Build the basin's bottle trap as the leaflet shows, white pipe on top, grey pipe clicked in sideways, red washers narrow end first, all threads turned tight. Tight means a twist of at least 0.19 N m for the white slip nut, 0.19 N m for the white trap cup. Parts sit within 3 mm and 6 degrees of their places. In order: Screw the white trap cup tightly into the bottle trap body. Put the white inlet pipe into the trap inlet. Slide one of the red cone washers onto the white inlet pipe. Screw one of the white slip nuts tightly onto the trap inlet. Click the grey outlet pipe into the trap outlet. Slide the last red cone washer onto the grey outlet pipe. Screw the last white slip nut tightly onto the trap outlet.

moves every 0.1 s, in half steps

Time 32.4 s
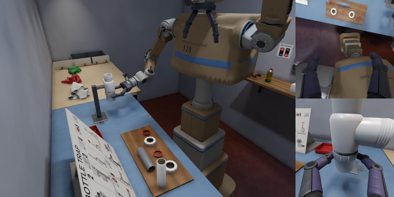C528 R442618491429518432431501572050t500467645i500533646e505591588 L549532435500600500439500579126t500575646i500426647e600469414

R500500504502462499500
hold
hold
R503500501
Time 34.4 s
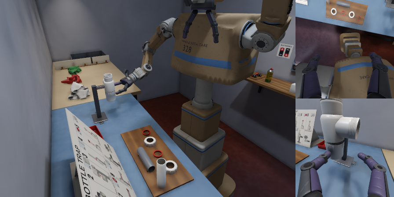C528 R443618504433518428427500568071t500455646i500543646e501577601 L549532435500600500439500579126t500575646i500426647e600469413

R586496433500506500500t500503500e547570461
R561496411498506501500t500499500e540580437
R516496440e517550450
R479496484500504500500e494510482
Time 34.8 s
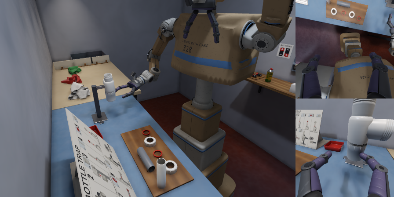C528 R454618491429517431430500572074t500457646i500548646e509590592 L549532435500600500439500579126t500575646i500426647e600469413

R458496499500502500500i500495501e478494494
R452496493500504500500i500494501e475498489
R457496481i500494501
R463496476500502500500i500493501
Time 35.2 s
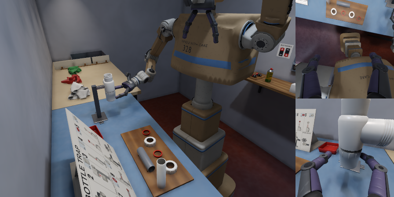C528 R445618490427517433432500574073t500457646i500547646e505591589 L548532435500600500439500579126t500575646i500426647e600469414

R462496499500504500500
R466496529500504500500i500492501
R490496543500504500500i500497500
R519498540500504500500i500502500
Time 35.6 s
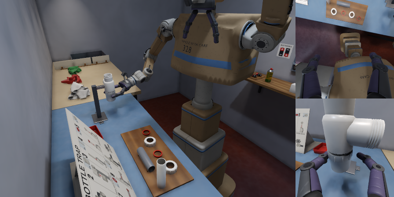C528 R440617494426517435434501575070t500453646i500540647e503589590 L549532435500600500439500579126t500575646i500426647e600469414

R526496540500506500500
R519496544501506502500t500505500
R504496546501506502500t500506500
R499496542500506500500t500507500
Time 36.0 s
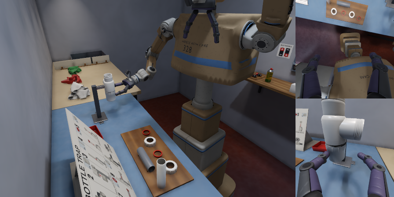C528 R444617502424518438437500578074t500452646i500542647e506586596 L549532435500600500439500579126t500575646i500426647e600469414

R531498510500506500500t500508499
R570498468500506500500t500508499
R573498423500506500500t500502500e557574432
R544494405499506503500t500498501e539572408
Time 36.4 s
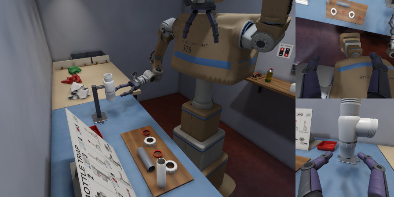C528 R454617494421518441440500580067t500459646i500542647e515593591 L549532435500600500439500579126t500575646i500426647e600469414

R506494439499506503500t500497501
R480496489500504500500t500498500
R458496508500502500500i500494500
R451496503500502500500i500493500
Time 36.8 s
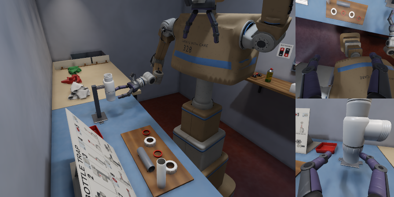C528 R450617491419517445444500583074t500457646i500547646e515598583 L549532435500600500439500579126t500575646i500426647e599469414

R453496488500504500500i500493500
R459496482i500493500
R464496505500504500500i500492500
R470496536
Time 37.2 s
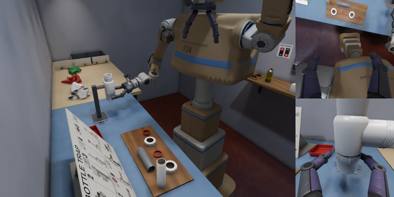C528 R441617490417517447446500584068t500457646i500541646e511599580 L549532435500600500439500579126t500575646i500426647e600469413

R494496545500504500500i500496500
R524496537500504500500i500502500
R533496536500506500500
R526496540500506500500t500505500i500503500
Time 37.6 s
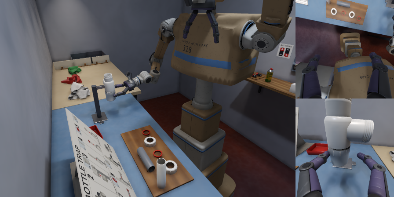C528 R444617497416518449449500586073t500452646i500541646e513596585 L549532435500600500439500579126t500575646i500426647e600469414

R511498547500506500500t500506500e505484527
R506498543500506500500t500507500
R533498504498506501500t500508500
R564496458499506503500t500508500
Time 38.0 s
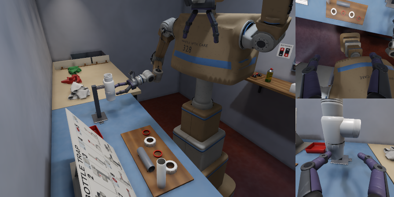C528 R447617503414518452451501587069t500457646i500542646e516595589 L549532435500600500439500579126t500575646i500426647e600469413

R561496414t500502500
R532494400t500498500
R497496439t500497500
R475498494t500497500
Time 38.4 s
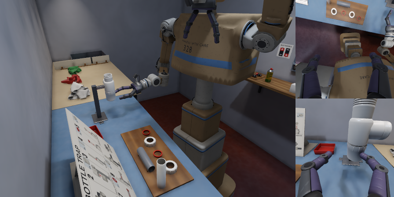C528 R454617488413517454454500589074t500458646i500548646e525604573 L549532435500600500439500579126t500575646i500426647e599469414

R458498515
R450498510i500493501e455488515
R454498497i500493501e456492500
R459496489i500492501e462494494
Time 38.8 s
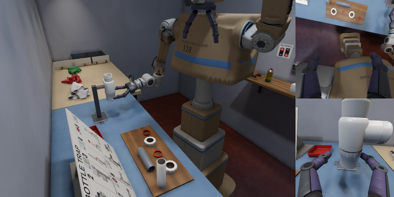C528 R444617489413517454453500588074t500456646i500547646e518603574 L549532435500600500439500579126t500575646i500426647e599469414

R464496510i500491501e469486514
R473496537i500491501e475476540
R498496548i500496500
R524496537i500502500
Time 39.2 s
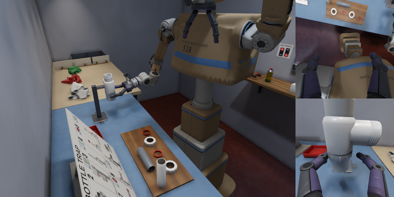C528 R441617494413517453452500588070t500453646i500539647e514599579 L549532435500600500439500579126t500575646i500426647e600469413

R534496534t500503500i500504500
R529496541500502500500
R511496547t500506500
R505496544t500507500
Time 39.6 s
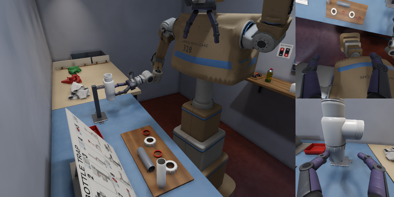C528 R446617501413518453452500588074t500452646i500542647e517597586 L549532435500600500439500579126t500575646i500426647e600469413

R531496505t500508500
R561498466t500508500
R557498462t500502500
R527494482t500498500
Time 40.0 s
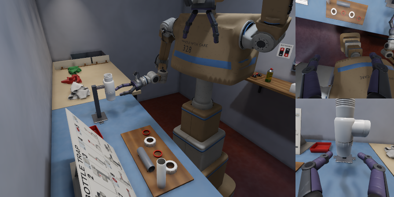C528 R454617498413517454453500588067t500460646i500543647e524600583 L549532435500600500439500579126t500575646i500426647e599469414

Rt500497500
hold
hold
R503498501
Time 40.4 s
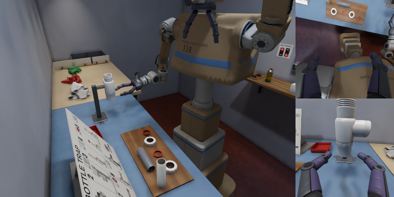C528 R454616498413517454453500588069t500457646i500543647e524600583 L549532435500600500439500579126t500575646i500426647e600469414

R504498475e495510475
R507498429e499530431
R499496424e499530427
R486496469
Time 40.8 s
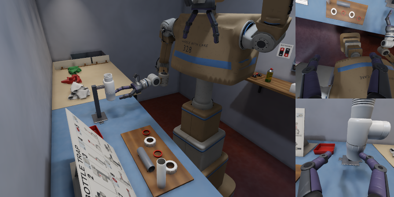C528 R454617488413517454454500589073t500457646i500546647e524604573 L549532435500600500439500579126t500575646i500426647e600469414

R468496509
R454496516i500492500
R451496503i500493500
R456496489i500492500
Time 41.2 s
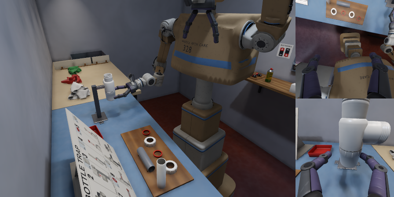C528 R445617489413517454454500589073t500457646i500547646e519603574 L549532435500600500439500579126t500575646i500426647e599469414

R463496496i500492500
R466496525i500491500
R484496544
R515496542i500500501
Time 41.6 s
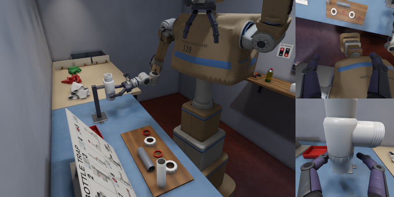C528 R440617493413517453453500588068t500454646i500539646e515600578 L549532435500600500439500579126t500575646i500426647e600469414

R532496535i500503500
R531496537i500504500
R519496544t500506500
R504496551e491472544
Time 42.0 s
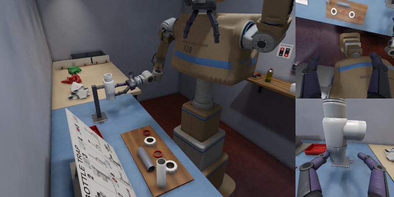C528 R445616500413518453453500588074t500452646i500542646e518598585 L549532435500600500439500579126t500575646i500426647e600469414

R515496526t500507500
R550498482t500508500
R566498434
R548496400t500499500
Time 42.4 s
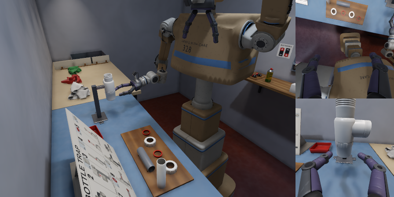C528 R454616495413517454453500588067t500460646i500543646e523600583 L549532435500600500439500579126t500575646i500426647e599469414

R512494417
R486496469t500497500
R471496510
R458496515i500494501
